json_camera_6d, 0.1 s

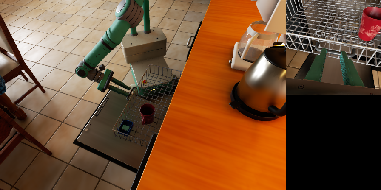R -93 -21 1065, 85 44 30, -24 82 -51, 34. Camera 878, -7 -63 -78
{"arm": {"position": [-0.093, -0.021, 1.065], "rotation": [0.475, -0.361, -0.802, -0.243, 0.823, -0.514], "gripper": 0.034}}

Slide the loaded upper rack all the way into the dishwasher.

{"arm": {"position": [-0.072, -0.015, 1.059], "rotation": [0.468, -0.363, -0.806, -0.232, 0.829, -0.508], "gripper": 0.034}}
